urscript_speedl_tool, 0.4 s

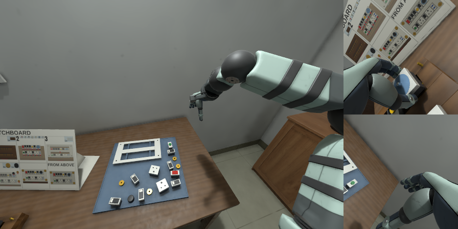R 107 285 415, 0 100 0, -26 0 97, 81, tips 13 -10 103, 18 89 104, 3 90 105, -11 90 102. L -650 559 89, -8 99 9, 18 10 -98, 38, tips 13 -13 104, 19 -65 105, 5 -64 105, -8 -36 47. Base. Camera 1413, 0 59 81, 100 0 0

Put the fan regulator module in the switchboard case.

speedl(in_tool([0.000, 0.000, 0.000, 0.00, 0.00, 0.00]), a=5) # right
rq_move(0) # right
set_thumb([0.000, 0.000, 0.000]) # right
set_index([0.000, 0.000, 0.000]) # right
set_middle([0.000, 0.000, 0.000]) # right
set_ring([0.000, 0.000, 0.000]) # right
speedl(in_tool([0.006, 0.002, 0.008, 0.01, 0.03, 0.00]), a=5) # left
rq_move(181) # left
set_thumb([0.000, 0.000, 0.000]) # left
set_index([0.000, 0.000, 0.000]) # left
set_middle([0.000, 0.000, 0.000]) # left
set_ring([0.000, 0.000, 0.000]) # left
set_base([0.000, 0.000, 0.000])
